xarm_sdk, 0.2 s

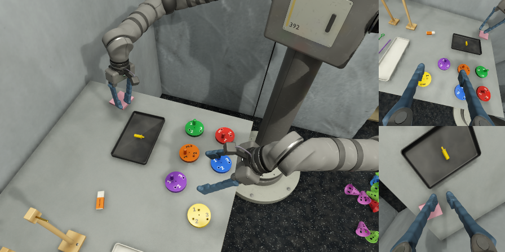R 600 -453 88, 18 0 -98, 98 -1 18, 25. L 682 8 189, 27 -65 -71, -91 -41 3, 94. Camera 982 185 873, -46 -37 -80, -62 78 -1
right.set_servo_cartesian([600.4, -453.2, 87.7, 169.4, -0.2, 89.3])
right.set_gripper_position(172)
left.set_servo_cartesian([681.8, 8.3, 188.6, 177.5, -44.3, -63.7])
left.set_gripper_position(644)

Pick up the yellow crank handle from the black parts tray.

right.set_servo_cartesian([633.8, -401.9, 72.9, 175.2, 1.7, 102.4])
left.set_servo_cartesian([715.0, 29.5, 122.6, 178.8, -44.1, -66.7])
